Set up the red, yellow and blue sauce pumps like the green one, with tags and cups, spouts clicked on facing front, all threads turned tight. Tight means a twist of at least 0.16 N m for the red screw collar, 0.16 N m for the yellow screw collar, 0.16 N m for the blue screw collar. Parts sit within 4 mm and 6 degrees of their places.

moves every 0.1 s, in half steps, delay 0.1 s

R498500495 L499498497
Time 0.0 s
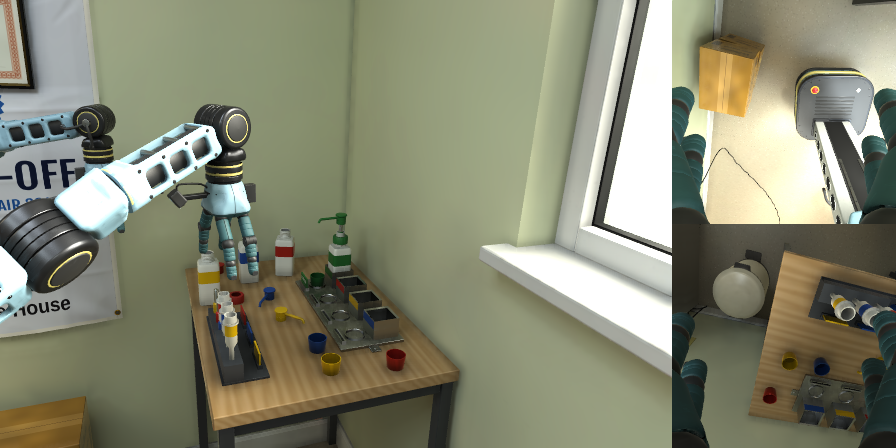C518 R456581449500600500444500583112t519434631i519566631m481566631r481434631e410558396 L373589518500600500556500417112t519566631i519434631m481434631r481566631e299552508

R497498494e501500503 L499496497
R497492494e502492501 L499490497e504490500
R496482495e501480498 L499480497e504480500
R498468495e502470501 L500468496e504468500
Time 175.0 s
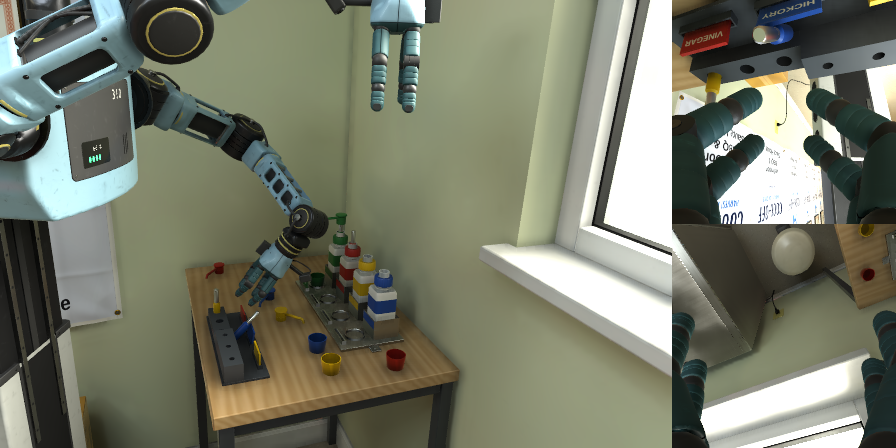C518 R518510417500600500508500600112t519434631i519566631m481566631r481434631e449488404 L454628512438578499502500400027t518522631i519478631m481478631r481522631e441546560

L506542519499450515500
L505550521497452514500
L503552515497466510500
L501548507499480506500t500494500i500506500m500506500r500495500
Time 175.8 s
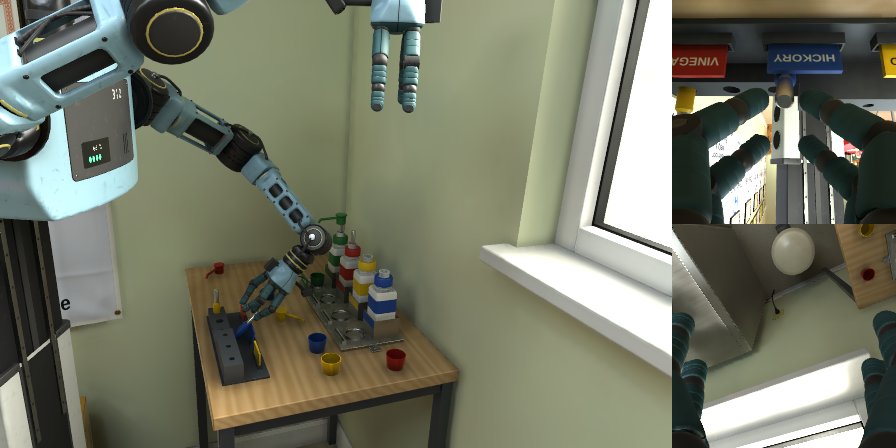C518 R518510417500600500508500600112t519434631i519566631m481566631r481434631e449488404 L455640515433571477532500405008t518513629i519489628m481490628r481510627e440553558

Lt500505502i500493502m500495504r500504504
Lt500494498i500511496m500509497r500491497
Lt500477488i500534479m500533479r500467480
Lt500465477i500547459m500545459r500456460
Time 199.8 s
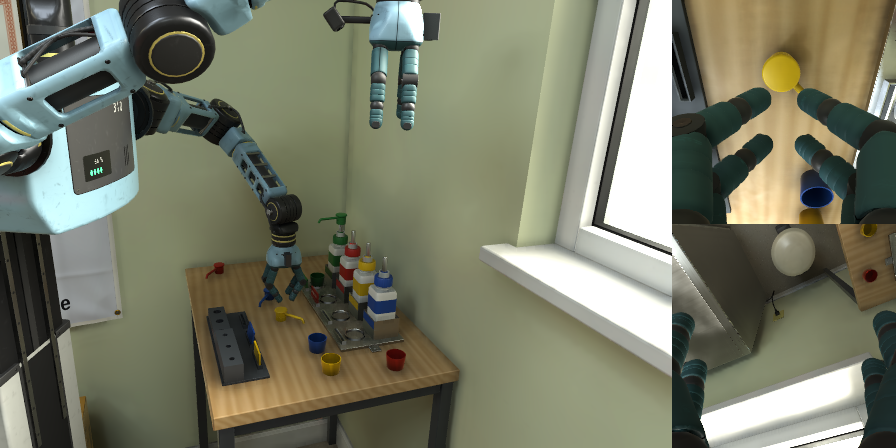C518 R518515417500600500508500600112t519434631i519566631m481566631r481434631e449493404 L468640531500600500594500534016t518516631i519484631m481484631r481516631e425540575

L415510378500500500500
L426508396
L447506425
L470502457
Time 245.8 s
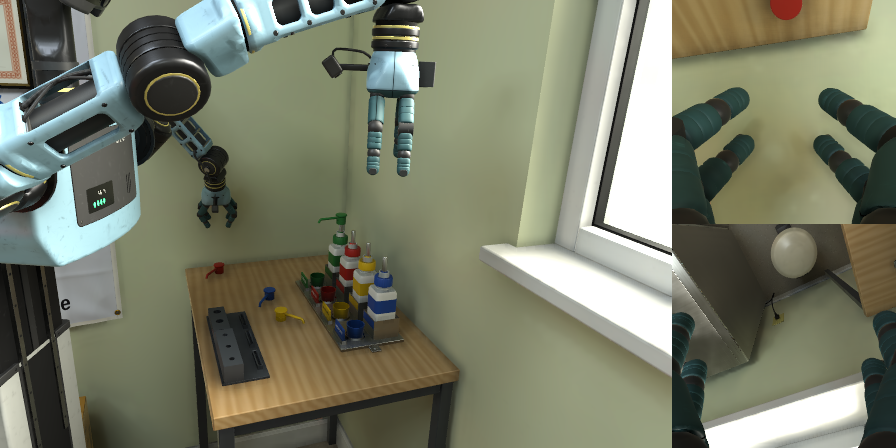C518 R518532417500600500508500600112t519434631i519566631m481566631r481434631e448505400 L413621616493591542401500484044t519530631i519470631m481470631r481530631e372512571

R496556495e499554497 L496554498e502558501
R496554498e501556503 L498552499e502556501
R496552498e501556503 L498552499e502554501
R496550498e503556504 L498550499e500554500
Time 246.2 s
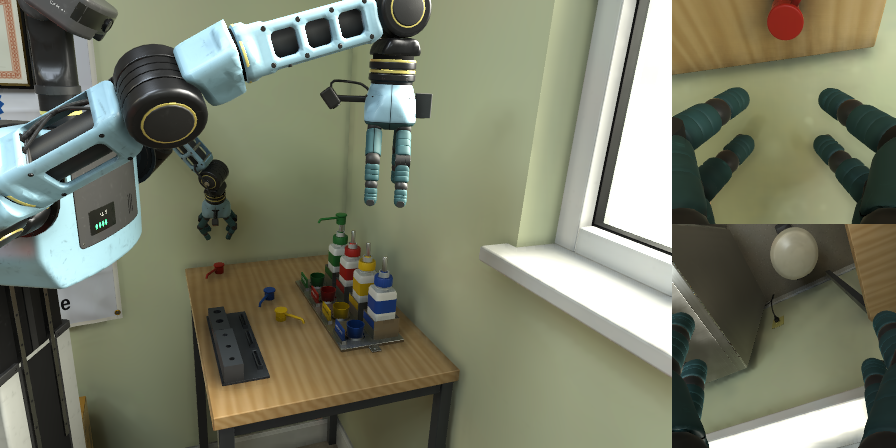C518 R517542417500600500508500600112t519434631i519566631m481566631r481434631e448514400 L413630616493591542401500484044t519530631i519470631m481470631r481530631e373522571

R495548497e502556505 L498548499e500552500
R495550497e502558505 L497548496e500554500
R495554497e501556503 L497552496e502556501
R496552498e503560508 L498550499e500554500
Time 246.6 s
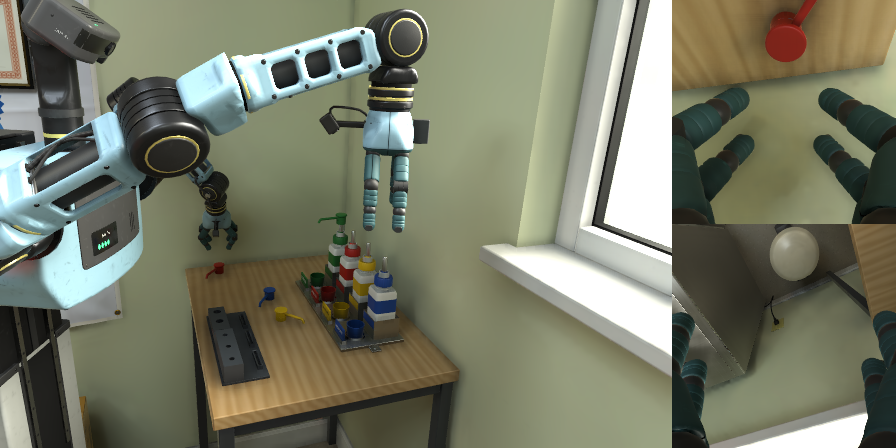C518 R517550417500600500508500600112t519434631i519566631m481566631r481434631e448523400 L413639616493591542401500484044t519530631i519470631m481470631r481530631e372530571

R496542498e509574530 L498540499e497550496
R496526498e509560530 L498524499e496534495
hold
hold
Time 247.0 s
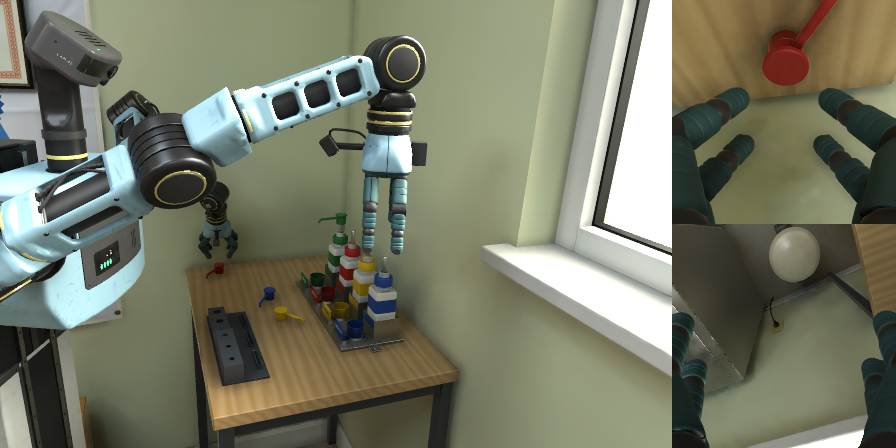C518 R518555417500600500508500600112t519434631i519566631m481566631r481434631e449532403 L413644616493591542401500484044t519530631i519470631m481470631r481530631e372536570

hold
hold
hold
L499520497
L498538495
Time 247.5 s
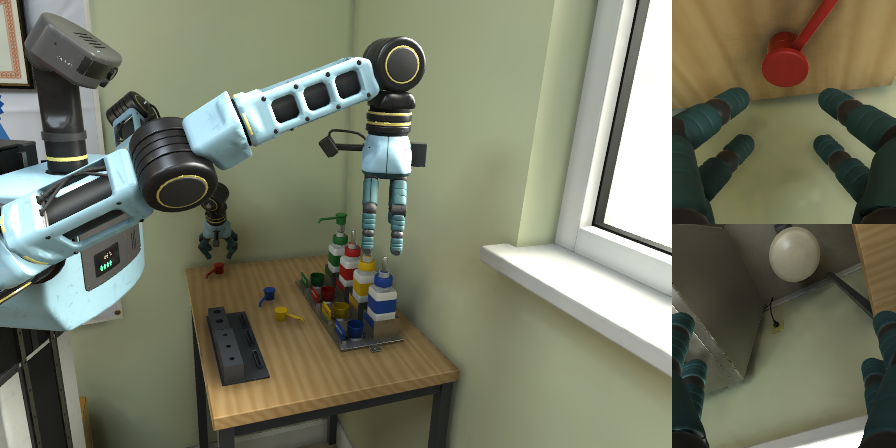C518 R517555417500600500508500600112t519434631i519566631m481566631r481434631e449533404 L413644616493591542401500484044t519530631i519470631m481470631r481530631e372537570

L498550495
L497546496t500494500i500506500m500505500r500494500
L497534496t500496499i500506499m500505499r500494499
Lt500483495i500526492m500526492r500474492
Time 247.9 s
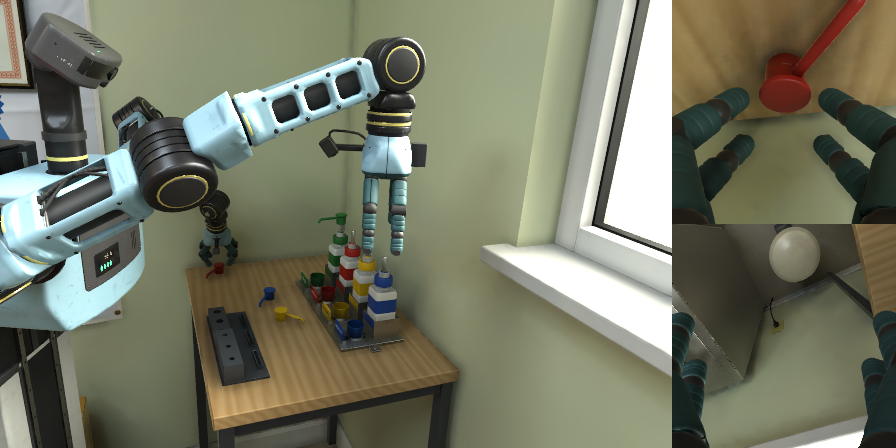C518 R517555417500600500508500600112t519434631i519566631m481566631r481434631e449533404 L413652615493591542401500484039t519527631i519472631m481472631r481528631e375541574

L499508497t500495500i500505500m500504500r500495500
Li500502501m500502501r500497501
Lt500493499i500513497m500507499r500492498
L498500499t500477489i500536480m500532482r500468481
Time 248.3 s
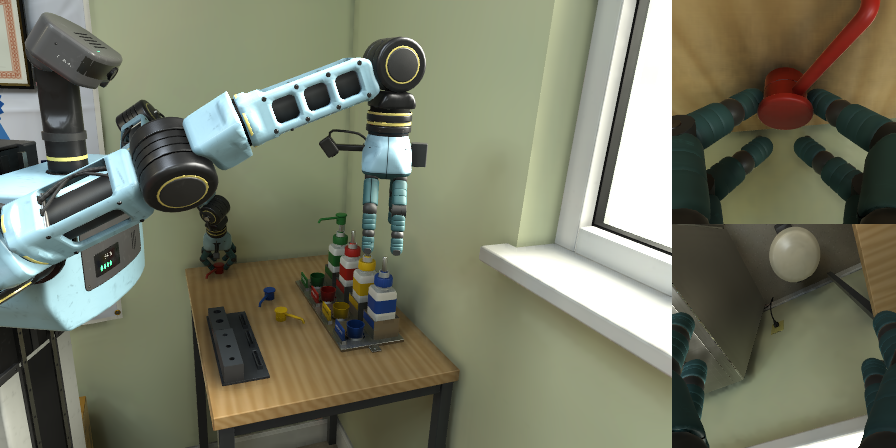C518 R517555417500600500508500600112t519434631i519566631m481566631r481434631e449533404 L413653615493591542401500484026t519521631i519479630m481481630r481518630e375542574

Lt500466478i500548461m500546463r500455462
Lt500470483i500542469m500531476r500469476
Lt500474488i500539475m500524484r500477485
Lt500477491i500537479m500521487r500480488
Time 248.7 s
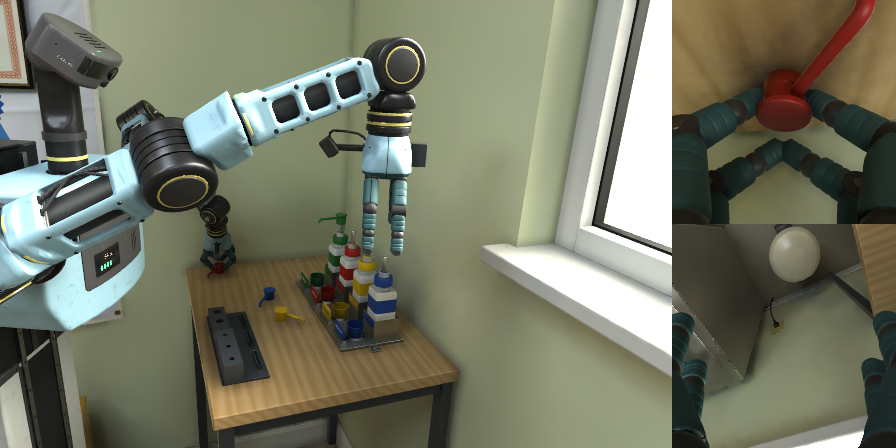C518 R517555417500600500508500600112t519434631i519566631m481566631r481434631e449533404 L413654615493591542401500484020t519518628i519482630m481495625r481504624e375542574

Lt500479492i500535480m500520489r500481489
L498496499t500479492i500533482m500518490r500483490
L498490499t500482494i500529486m500514493r500486493
L501478498500496500500t500485495i500525489m500511495r500490495
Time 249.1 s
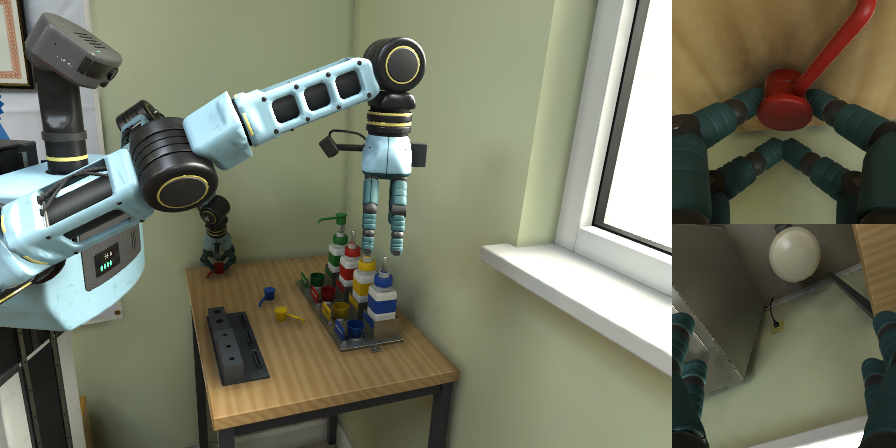C518 R517555417500600500508500600112t519434631i519566631m481566631r481434631e449533404 L413653615493591542401500484021t519519629i519482630m481494626r481505626e375541574

L515450497500470500500t500487496i500522491m500507497r500493497e494492495
L533422493500436500500t500490497i500518493m500504498r500497499e500498500
Re499502502 L557408490500404500500t500492498i500514495m500501500r500500501e520516513
L574408484500382500500t500494499i500511497m500497501r500503501e544534528
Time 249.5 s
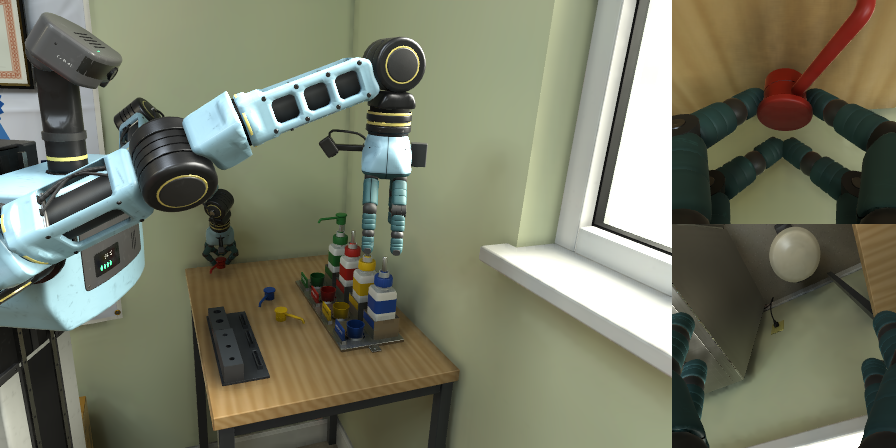C518 R517555417500600500508500600112t519434631i519566631m481566631r481434631e449532403 L416645615485591540407500464022t519520630i519481630m481493627r481506627e375541574

L585412484500372500500t500496500i500508498m500495502r500505502e566548537
L588414483500368500500t500497499i500506498m500494502r500506502e577558538
L588414483500366500500t500497499i500505498m500494502r500506502
L586414482500366500500t500498500i500504499m500495502r500505502
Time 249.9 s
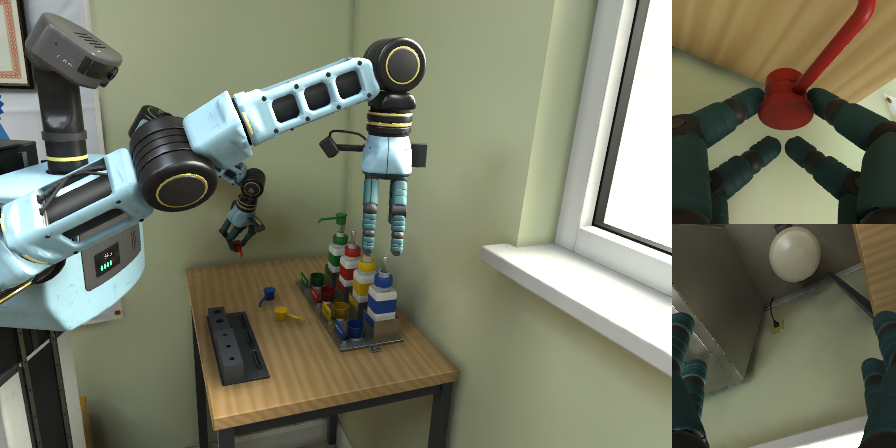C518 R518556417500600500508500600112t519434631i519566631m481566631r481434631e449532404 L429631613463591520452500412024t519521631i519481631m481489629r481510629e386548579

L586414482500366500500t500496500i500506499m500498501r500502501
L584416483500368500500t500493498i500510497m500504498r500496498
L571428485499384502500i500511497m500505498r500495498
L558440488499402502500t500495498i500508497m500502499r500498499
